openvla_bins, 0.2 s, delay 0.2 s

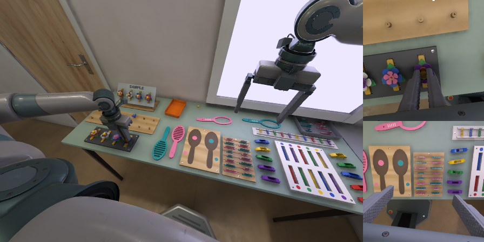R 268 -26 425, 0 68 74, 93 27 -25, 128. L -303 93 667, 0 68 74, 98 16 -15, 14. Base. Camera 592, 0 -67 -74

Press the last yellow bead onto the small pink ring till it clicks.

128 128 128 128 128 128 255 128 123 123 128 128 128 47 128 128 128
